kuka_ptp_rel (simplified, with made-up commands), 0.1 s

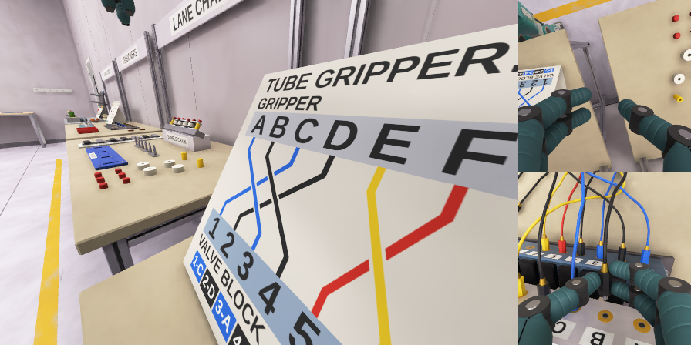R joints 106 58 -93 76 96 -91 -59, 560 -299 177, 2 -27 -96, -11 96 -27, 8, tips 0 -12 144, 12 13 146, -12 13 146. L joints 87 117 -46 109 121 -115 -83, 265 454 362, -1 1 -100, 30 95 1, 27, tips 0 22 146, 12 -21 147, -12 -21 147. Torso joints 480. Base. Head 46 20. Camera 174 67 225, 65 67 -35, 72 -70 0

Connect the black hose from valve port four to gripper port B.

R: PTP_REL {A1 -0.18, A2 -0.30, A3 0.00, A4 -0.63, A5 -0.08, A6 0.11, A7 -0.34}
R: GRIP(0.0)
R: SET_thumb({thumb_x 0.0, thumb_y -1.9, thumb_z 1.0})
R: SET_index({index_x 0.0, index_y 1.8, index_z 0.9})
R: SET_middle({middle_x 0.0, middle_y 1.8, middle_z 0.9})
L: PTP_REL {A1 -0.02, A2 -0.05, A3 -0.01, A4 -0.05, A5 -0.04, A6 0.00, A7 -0.01}
L: GRIP(26.6)
